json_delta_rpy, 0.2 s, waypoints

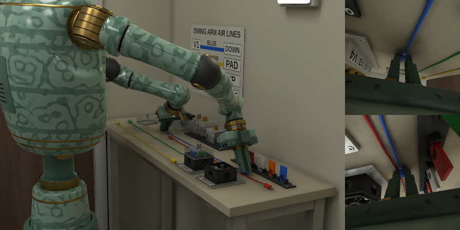R 483 -355 18, -5 -47 -88, 100 -9 -1, 11. L 537 242 17, 6 63 -77, -100 9 0, 11. Base. Camera -466 -1481 507, 51 84 -21, 86 -52 1

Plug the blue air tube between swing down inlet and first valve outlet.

{"right": {"position": {"x": 0.6, "y": 2.9, "z": 17.6}, "rotation": {"roll": 1.8, "pitch": -1.3, "yaw": -1.0}, "grip": 0.00}, "left": {"position": {"x": 0.5, "y": 0.2, "z": 18.2}, "rotation": {"roll": -1.9, "pitch": -1.1, "yaw": 1.5}, "grip": 0.00}}
